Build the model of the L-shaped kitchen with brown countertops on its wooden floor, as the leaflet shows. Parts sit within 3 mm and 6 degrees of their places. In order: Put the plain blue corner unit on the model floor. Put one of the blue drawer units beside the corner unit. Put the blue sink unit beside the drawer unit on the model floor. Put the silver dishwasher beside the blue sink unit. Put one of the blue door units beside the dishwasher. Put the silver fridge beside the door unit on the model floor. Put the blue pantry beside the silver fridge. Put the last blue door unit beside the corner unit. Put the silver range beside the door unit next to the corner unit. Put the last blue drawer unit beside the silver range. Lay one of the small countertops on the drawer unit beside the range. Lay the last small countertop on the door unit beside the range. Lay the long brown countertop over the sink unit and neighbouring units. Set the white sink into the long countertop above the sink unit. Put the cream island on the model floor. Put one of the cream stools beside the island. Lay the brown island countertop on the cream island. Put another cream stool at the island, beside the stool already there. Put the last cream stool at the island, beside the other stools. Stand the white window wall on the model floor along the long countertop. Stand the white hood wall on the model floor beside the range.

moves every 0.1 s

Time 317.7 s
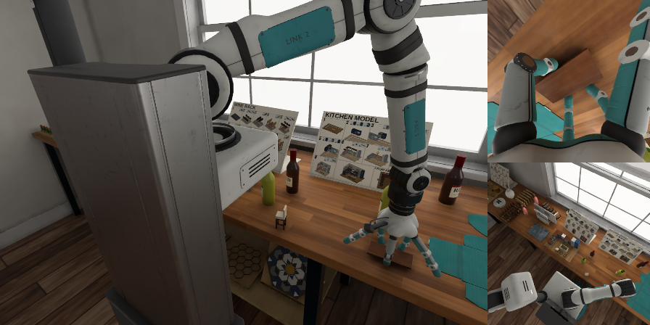C526 R600651391499600500557500582064t500460647i613463629m524532647r476532647l387463629e563493384

Rt500501500m499499500r501499500
R499499500t500502499i498501502m499498499r501499499l502501502
Ri496502504l503501503
Rt500505499i495502504m498497499r502497499l504501504
Ri496501504l505501504
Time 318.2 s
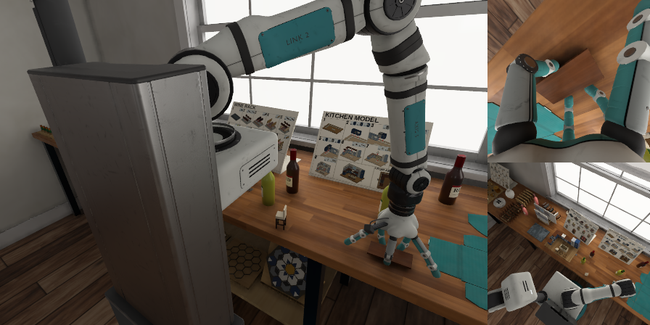C526 R600651391500600500557500582061t500462646i609465632m522531646r477531646l390464631e563494384

R499498500i497501503l506502505
R498491500i495501503m498497499l506502505
R497483500i498501502l505502504
R494477500
